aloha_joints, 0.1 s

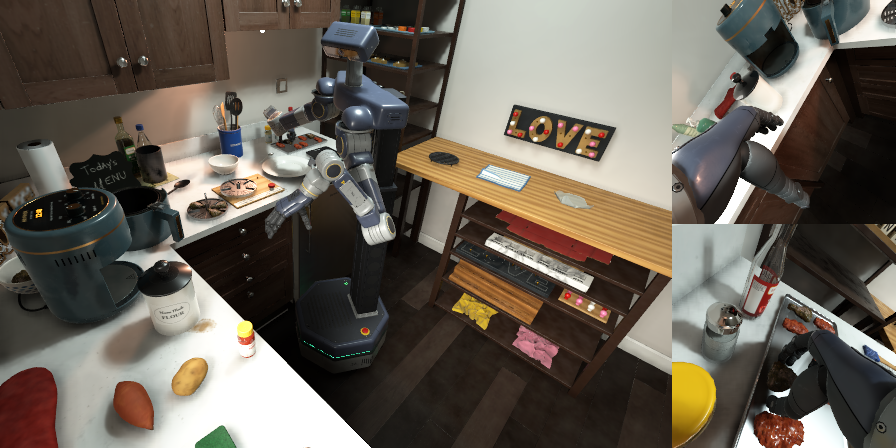R joints 51 65 69 35 -98 -65 84, 184 -794 20, 1 -13 -99, -90 -43 4, 53, tips 15 13 124, 23 81 125, 7 81 126, -10 40 66, -21 39 59. L joints 97 47 -46 121 65 -105 -6, 332 413 210, 0 0 -100, -100 0 0, 96, tips 15 12 123, 21 -106 124, 4 -106 125, -13 -107 122, -28 -104 102. Torso joints 679. Base. Camera 439 1274 818, -23 -79 -56, -97 25 5
[1.692, 0.823, -0.801, 2.117, 1.131, -1.841, -0.101, 1.00, 0.015, 0.012, 0.123, 0.021, -0.106, 0.124, 0.004, -0.106, 0.125, -0.013, -0.107, 0.122, -0.028, -0.104, 0.102, 0.896, 1.138, 1.210, 0.611, -1.708, -1.138, 1.475, 0.55, 0.015, 0.013, 0.124, 0.023, 0.081, 0.125, 0.007, 0.081, 0.126, -0.010, 0.040, 0.066, -0.021, 0.039, 0.059, 0.679, 0.000, 0.000, 0.000]

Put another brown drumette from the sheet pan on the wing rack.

[1.691, 0.824, -0.801, 2.118, 1.130, -1.841, -0.099, 1.00, 0.015, 0.012, 0.123, 0.021, -0.106, 0.124, 0.004, -0.106, 0.125, -0.013, -0.107, 0.122, -0.028, -0.104, 0.102, 0.898, 1.136, 1.209, 0.604, -1.709, -1.137, 1.479, 0.54, 0.015, 0.015, 0.124, 0.024, 0.079, 0.125, 0.007, 0.078, 0.126, -0.010, 0.041, 0.065, -0.021, 0.039, 0.059, 0.679, 0.000, 0.000, 0.000]
